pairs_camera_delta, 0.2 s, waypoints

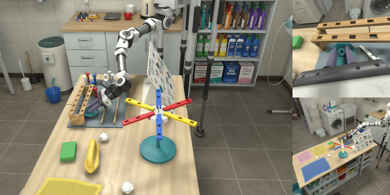R -298 60 1388, -80 58 15, -24 -55 80, 26. Base. Camera 1741, -1 -82 -57

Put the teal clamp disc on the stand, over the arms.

position x=+24 y=-17 z=-4 grip=-26 | base forward=+0 left=+0 turn_left=+0.0
